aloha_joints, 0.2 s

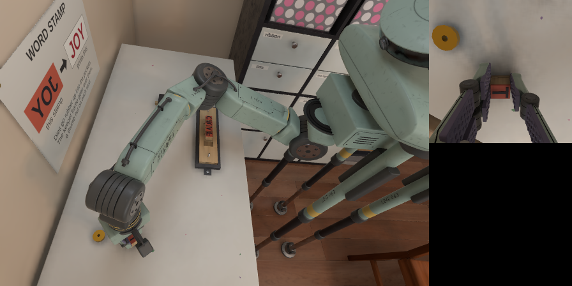R joints 14 108 -88 83 107 -94 121, 721 277 31, 1 0 -100, -78 -63 0, 23. Torso joints 580. Base. Camera 634 431 658, -16 -57 -80, -98 3 18
[0.242, 1.878, -1.528, 1.453, 1.863, -1.649, 2.116, 0.19, 0.580, 0.000, 0.000, 0.000]

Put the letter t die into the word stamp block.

[0.238, 1.894, -1.509, 1.436, 1.876, -1.673, 2.110, 0.10, 0.580, 0.000, 0.000, 0.000]
